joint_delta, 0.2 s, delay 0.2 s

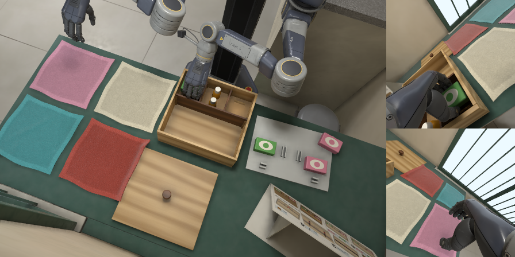R joints -7 105 75 98 -70 -103 -86, 439 -433 242, 0 0 -100, 100 0 0, 62, tips 15 8 125, 21 85 125, 4 86 125, -12 86 122, -28 89 109. L joints 4 95 -99 109 56 -91 108, 399 -45 86, 1 0 -100, -100 0 -1, 47, tips 15 -15 125, 21 -77 125, 4 -76 126, -13 -76 122, -28 -86 110. Torso joints 506. Base. Camera 949 132 1130, -35 -9 -93, -40 91 7

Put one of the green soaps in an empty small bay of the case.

R500500500500500500500501t500500500i500500501m500500500r500500500l500501500 L501502504498503499495509t500504500i500496500m500495500r500495500l500496499 B500500500
